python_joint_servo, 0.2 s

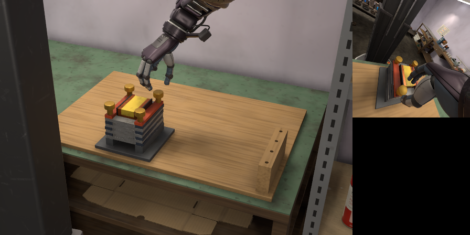R joints 51 27 -80 53 103 -75 -116, 434 -125 157, 0 0 -100, -66 75 0, 36, tips 13 15 104, 20 64 105, 6 64 105, -8 34 55, -18 33 50. Torso joints 933. Base. Camera -607 -414 700, 84 19 -51, 23 -97 1
arm.servo_j([0.886, 0.471, -1.401, 0.933, 1.804, -1.316, -2.020])
arm.gripper.move(0.036)
arm.move_thumb(0.013, 0.015, 0.104)
arm.move_index(0.020, 0.064, 0.105)
arm.move_middle(0.006, 0.064, 0.105)
arm.move_ring(-0.008, 0.034, 0.055)
arm.move_little(-0.018, 0.033, 0.050)
torso.move(0.933)
base.move(0.000, 0.000, 0.000)

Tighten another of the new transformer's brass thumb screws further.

arm.servo_j([0.897, 0.467, -1.426, 0.928, 1.814, -1.318, -2.034])
arm.move_thumb(0.012, 0.015, 0.105)
arm.move_middle(0.005, 0.064, 0.105)
arm.move_ring(-0.008, 0.034, 0.056)
base.move(0.000, 0.000, -0.001)
